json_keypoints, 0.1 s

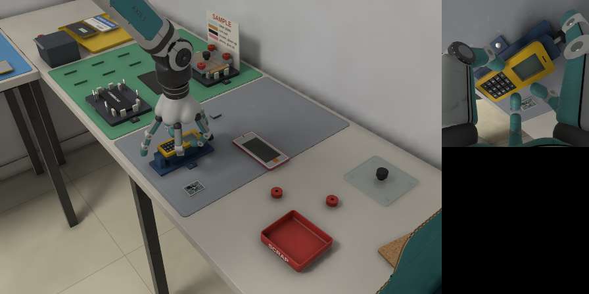R 525 344 52, 0 5 -100, 42 -91 -5, 48, tips 0 -35 136, 89 -29 145, 18 25 134, -17 25 134, -89 -29 145. Camera 464 -505 706, 14 77 -62, 98 -21 -3
{"arm": {"points": [525.1, 338.3, 171.8, 510.6, 375.4, 53.6, 539.3, 313.4, 50.3], "thumb": [0.0, -35.3, 135.9], "index": [89.1, -29.2, 144.7], "middle": [18.0, 25.0, 133.5], "ring": [-17.5, 24.9, 133.9], "little": [-89.5, -29.4, 144.9]}}

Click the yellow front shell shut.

{"arm": {"points": [525.0, 339.1, 177.5, 508.0, 381.8, 59.5, 541.9, 308.7, 55.8], "thumb": [0.0, -40.3, 142.9], "index": [105.1, -34.2, 135.7], "middle": [23.0, 31.0, 140.5], "ring": [-22.5, 31.9, 140.9], "little": [-102.5, -33.4, 136.9]}}
